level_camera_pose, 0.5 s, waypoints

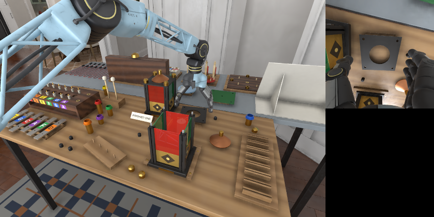R 140 464 780, 1 100 0, 97 -1 -25, 151, tips 0 -88 176, 30 85 178, 0 86 178, -30 86 178. Base. Camera 541, -2 53 85, 100 4 0
R535616445501600500597499475151t500500500i500500500m500500500r500500500 B500500500

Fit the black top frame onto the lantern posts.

R535628444501600500597499475150m500499500
